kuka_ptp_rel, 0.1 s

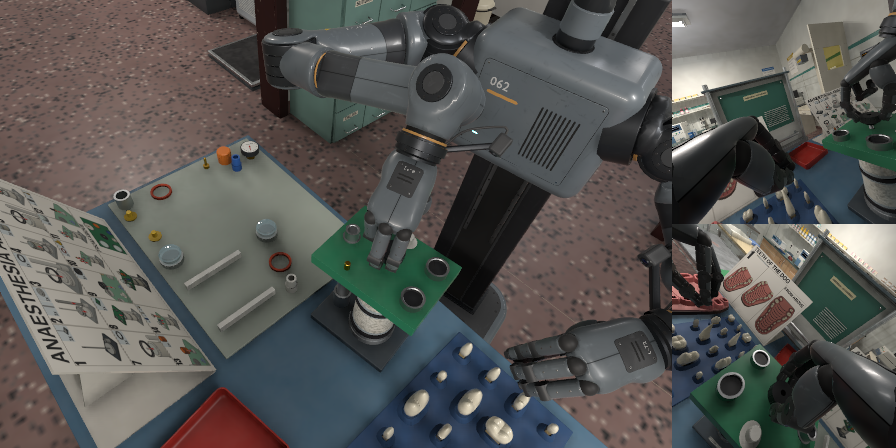R joints 71 54 -50 131 60 -96 74, 504 -28 243, 1 0 -100, 98 18 1, 28, tips 17 24 123, 25 68 124, 6 67 125, -14 43 57. L joints 11 43 7 135 66 -68 22, 529 177 235, 23 -53 -82, -84 32 -44, 0, tips 16 -38 123, 24 -49 124, 6 -50 124, -13 -51 121. Torso joints 610. Base. Camera 849 101 723, -53 -35 -77, -62 78 7

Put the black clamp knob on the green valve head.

R: GRIP(12.5)
